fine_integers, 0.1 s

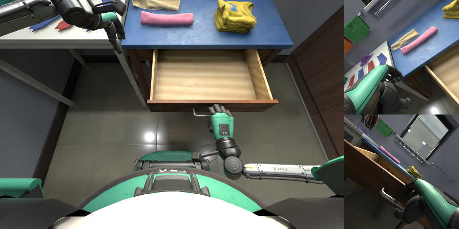R 339 -160 687, 56 0 -83, 83 0 56, 36, tips 15 22 124, 21 72 125, 4 72 125, -13 73 122, -28 75 109. L 587 197 834, 5 -5 -100, -100 0 -5, 56, tips 15 -11 124, 21 -82 125, 4 -82 125, -12 -82 122, -28 -84 109. Base. Head 0 56. Camera 163 0 1177, 35 0 -93, 0 -100 0
33899,-16036,68678,18879,18816,5751,3564,1511,2176,12410,2078,7232,12533,430,7250,12524,-1276,7285,12191,-2778,7535,10917,58658,19692,83399,22146,-22252,1018,5580,1498,-1139,12429,2074,-8218,12514,408,-8221,12488,-1248,-8210,12166,-2775,-8396,10880,0,0,0,-13,9765

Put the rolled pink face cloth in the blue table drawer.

34094,-17036,70603,18493,18432,6254,4795,1510,1518,12406,2077,7798,12527,431,7841,12521,-1275,7919,12185,-2774,8098,10908,58878,19592,83460,22147,-22255,1023,4794,1498,-1439,12429,2074,-8018,12514,408,-8021,12488,-1248,-8010,12166,-2776,-8033,10875,-6,-4,0,-13,9746
